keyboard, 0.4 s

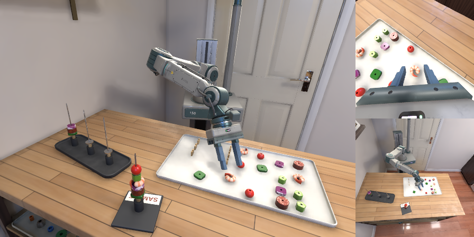R 183 405 532, 22 82 -52, -92 0 -39, 48. Camera 471, 1 42 91, 100 -3 0

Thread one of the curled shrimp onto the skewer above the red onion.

> d4 s1
